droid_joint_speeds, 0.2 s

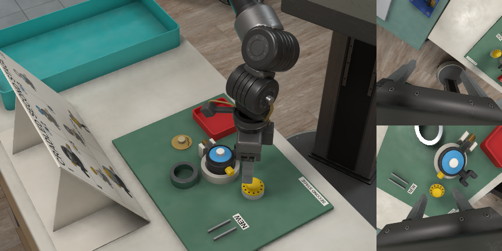R joints 111 -11 -122 65 -64 34 -131, 582 18 83, -1 0 -100, -87 -49 1, 62. L joints 138 33 -133 94 -75 37 141, 532 345 238, 0 0 -100, 0 -100 0, 110. Torso joints 623. Camera 1307 437 1024, -56 -44 -70, -59 80 -3

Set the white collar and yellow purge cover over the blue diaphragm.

[-0.10, -0.20, -0.10, -0.27, 0.03, 0.08, -0.03, 0.43, -0.01, 0.01, -0.01, -0.01, 0.00, 0.00, -0.02, 0.00, 0.000]
